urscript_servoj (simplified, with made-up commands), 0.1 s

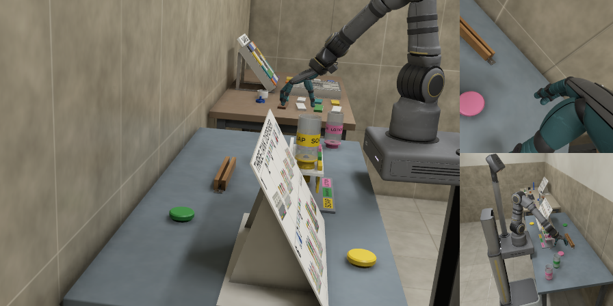R joints -35 3 -77 133 59 28 -85, 378 -182 180, -1 1 -100, 100 -9 -1, 81, tips 13 -8 104, 20 86 105, 5 87 105. Torso joints 578. Base. Camera 531 1601 539, 3 -96 -29, -100 -5 6
servoj([-0.6053, 0.0535, -1.3355, 2.3251, 1.0308, 0.4868, -1.4836])
rq_move(0)
set_thumb([0.013, -0.008, 0.104])
set_index([0.020, 0.086, 0.105])
set_middle([0.005, 0.087, 0.105])
set_torso([0.578])
set_base([0.000, 0.000, 0.0000])

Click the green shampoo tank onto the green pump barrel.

servoj([-0.2688, 0.2523, -1.2490, 2.3198, 1.3093, 0.7212, -1.8658])
set_middle([0.005, 0.086, 0.105])
